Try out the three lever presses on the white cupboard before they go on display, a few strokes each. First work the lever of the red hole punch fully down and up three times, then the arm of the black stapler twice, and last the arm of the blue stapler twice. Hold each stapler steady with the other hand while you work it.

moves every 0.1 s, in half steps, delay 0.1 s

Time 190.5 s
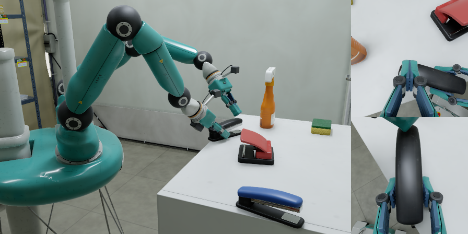C517 R539599527563567539553500415037e466503480 L554580537549573452430500429000e458525588

hold
hold
L498498501
R500496500 L497496503
R504484499500504500500 L490492515
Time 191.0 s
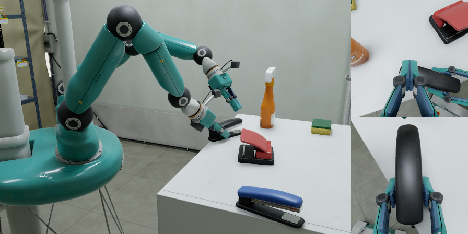C517 R539599527563567539553500415037e466503480 L554578537549573452430500429000e458525588

R512470499500508500500 L477486531
R520468497500514500500 L464476549
R528474495501520498500 L454470560
R529482494501524498500 L449468566
R533484493500526500500 L448470568
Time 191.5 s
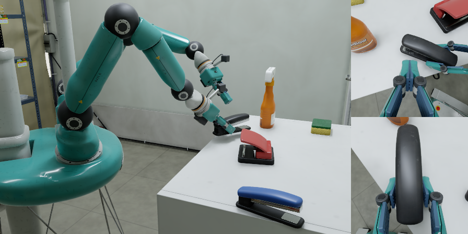C517 R545594526569567529539500408037e464502482 L544573551549573452430500429000e449513599

R535486492500528500500 L449470570
R539486491500530500500 L450470568
R543488490500534500500 L459474555
R545490492500536500500 L471482537
R547494489499536498500 L484490519
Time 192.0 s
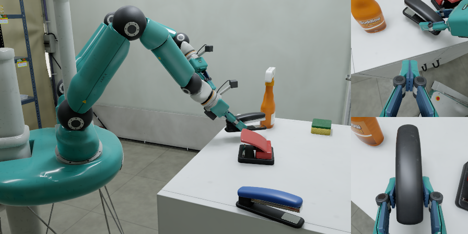C517 R557591524574567508510500401037e470504489 L533566567549573452430500429000e437504609

R547494489499536498500
R545496490500536500500
R545498492500536500500
R545498492499536498500 L498498501
R545500492499536498500
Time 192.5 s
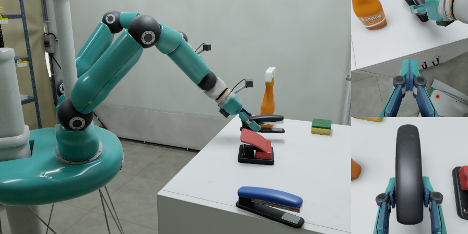C517 R570591521572567482476500403037e479511498 L532566567549573452430500429000e436504610

R545502490499536498500
R544506492499534498500
R542508493499532498500
R540510493501530498500
R533514493501526498500
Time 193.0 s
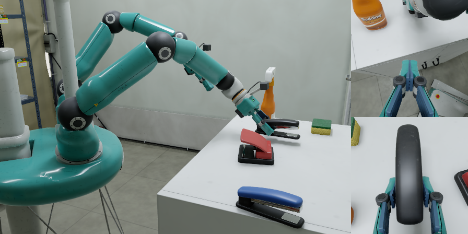C517 R582595519563567460447500415037e490525509 L532566567549573452430500429000e436504610

R527518493500522500500
R515518496500512500500
R504514499499504498500
R498504501
hold
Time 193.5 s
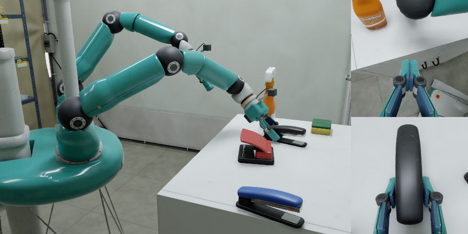C517 R586599518558567454438500422037e494533513 L532566567549573452430500429000e436504610

hold
R498498501500500500525
hold
hold
hold
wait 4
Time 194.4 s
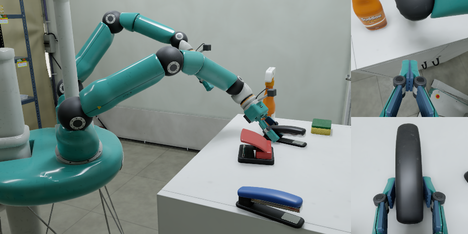C517 R586600518558567454438500422054e494533513 L532566567549573452430500429000e436504610

R499496498
hold
R499494498
R496476501
R495454504
R489430505500498500500
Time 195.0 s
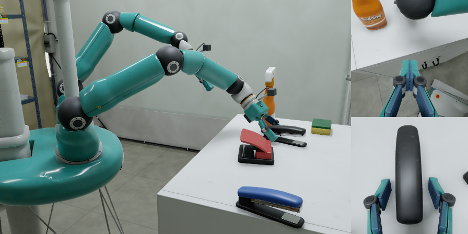C517 R586596518558567454438500422063e493531513 L532566567548573452430500429000e436504610

R485418504496494501500
R483428492488486501500
R484450479482476501500
R485466469478470502500
R484472465478470502500
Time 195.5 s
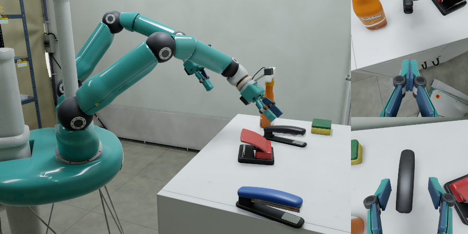C517 R582580516564563456449491414063e486518506 L532566567548573452430500429000e436504610

R485474467478470502500
R485474467478470502500
R484476463477470500500
R481476462477470500500
R481476460476470502500
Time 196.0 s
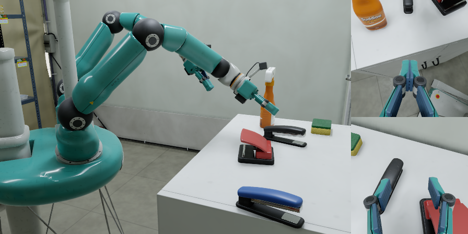C517 R578574507575554463476471407063e477509495 L532566567548573452430500429000e436504610

R480476458476472502500
R480480456478472502500
R480480456476472502500
R477480454476472502500
R477482452476472502500
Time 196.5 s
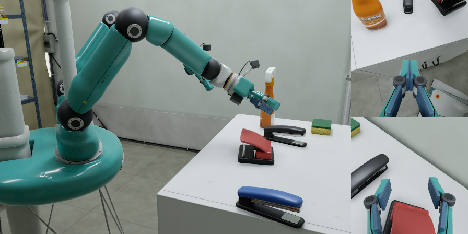C517 R573568495583549473502450414063e467503484 L532566567548573452430500429000e436504610

R476484451474474503500
R476486451472476504500
R476488451472476504500
R476490449472476504500
R476492449471476506500
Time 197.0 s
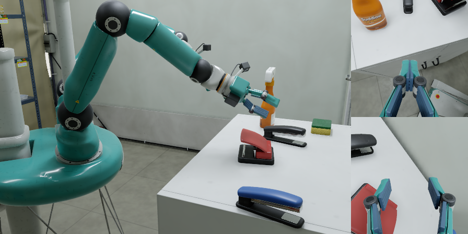C517 R567565482587546482523430433063e456499475 L532566567548573452430500429000e436504610

R476492449471478508500
R476494449471480508500
R476496449469480508500
R476500451469480508500
R476500451470482510500
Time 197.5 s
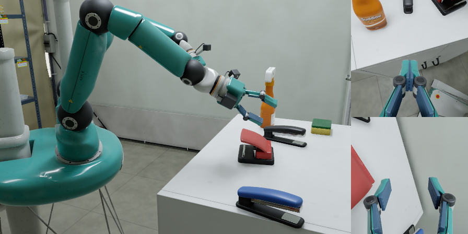C517 R560564467587548487540417462063e449497471 L532566567549573452430500429000e436504610

R477502452470482512500
R479502452470482512500
R479504452470482512500
R477506454470482512500
R477508454471484514500
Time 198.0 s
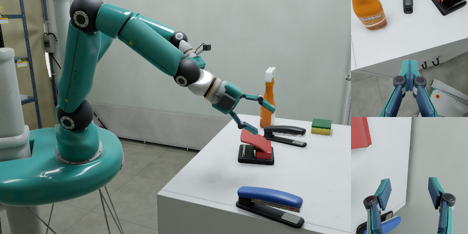C517 R554566455584554488553416495063e444496469 L532566567549573452430500429000e436504610

R479508454471484516500
R480510456469484517500
R478512456470482519500
R478512456472484518500
R480512458472484518500
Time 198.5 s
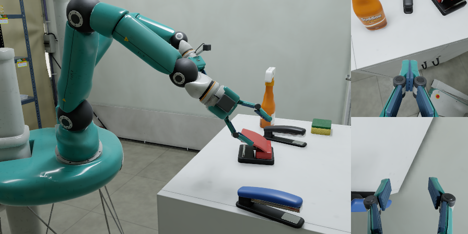C517 R549569443577563485564428527063e444497468 L532566567549573452430500429000e436504610

R480514458472484520500
R480514458475484521500
R479516460475484521500
R481516462473484522500
R482516464473484522500
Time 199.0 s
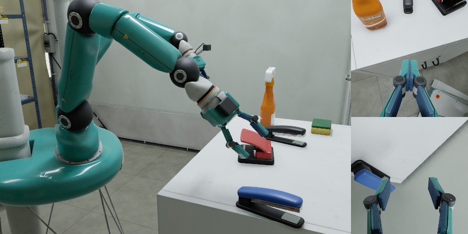C517 R543574432566572479569452553063e445498466 L532566567549573452430500429000e436504610

R482516465475484521500
R482518465475484523500
R482518465478484525500
R483520467478484525500
R485520469477484523500
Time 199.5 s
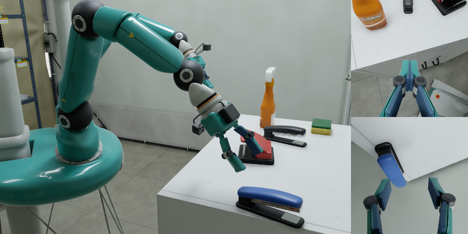C517 R539579423553579471567482572063e449500464 L532566567549573452430500429000e436504610

R487516475481486520500
R491510482487492514500
R495502491494496508500
hold
hold
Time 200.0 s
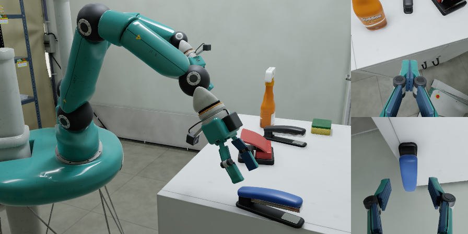C517 R536583418545582465561500579063e451502463 L532566567549573452430500429000e436504610

hold
hold
R498498501
hold
R498498501
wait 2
R514518490
R527540478
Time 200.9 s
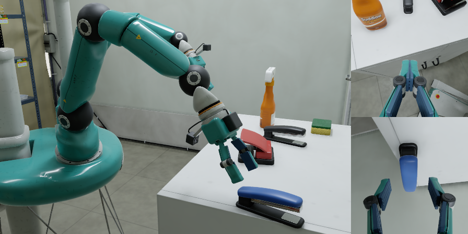C517 R537583418545582465561500579063e453503462 L532566567549573452430500429000e436504610

R532552473
R527552476
R519542485
R512532491
R507520494
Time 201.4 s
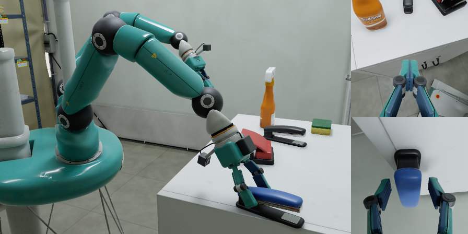C517 R544597412545582465561500579063e462512457 L532566567549573452430500429000e436504610

R501512496
R499504498
hold
R500496500499500498500
R498496501499500498460
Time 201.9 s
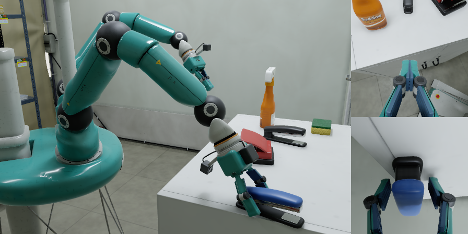C517 R545599412545582465561500579063e463513457 L532566567549573452430500429000e436504610

R498498501500500500460
R498498499500500500460
hold
hold
R500496500
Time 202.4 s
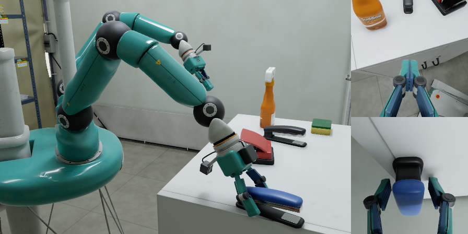C517 R544599412546582465561500579061e463513457 L532566567549573452430500429000e436504610

R500496500500500500460
R500498500500500500460
R500498500500500500462
hold
R500496500
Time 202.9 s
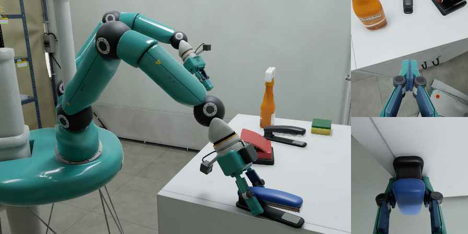C517 R544599412546582465561500579037e463513457 L532566567549573452430500429000e436504610

R500486500
R500474500
R498464501
R498462501
R500472500
